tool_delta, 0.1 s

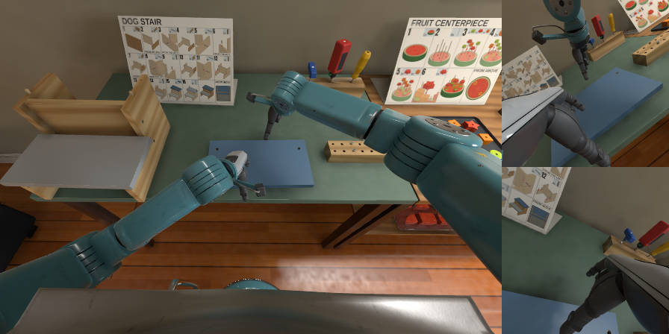R 69 491 496, -21 98 -5, 34 12 93, 67, tips 15 -10 124, 15 102 125, 6 43 74. L -14 491 289, 22 98 3, -4 4 -100, 63, tips 15 7 125, 15 -98 125, 6 -44 75. Base. Camera 1371, 0 83 56, 100 0 0

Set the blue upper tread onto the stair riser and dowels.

R455483499501507489483t500513501i500488501m500501500 L463484496500507499484t500490499i500511500m500501500 B500500500
